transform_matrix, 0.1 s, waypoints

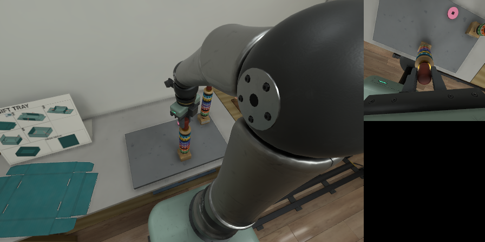R 357 -12 324, -1 0 -100, 48 -88 -1, 28. Base. Head -19 52. Camera 3 125 818, 58 -20 -79, -33 -94 0
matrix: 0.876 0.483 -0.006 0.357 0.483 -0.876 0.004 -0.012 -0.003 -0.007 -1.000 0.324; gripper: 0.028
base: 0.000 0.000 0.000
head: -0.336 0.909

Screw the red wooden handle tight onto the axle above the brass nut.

matrix: 0.996 0.090 -0.005 0.357 0.090 -0.996 0.006 -0.011 -0.004 -0.007 -1.000 0.325; gripper: 0.039
base: 0.000 0.001 0.000
head: -0.339 0.908
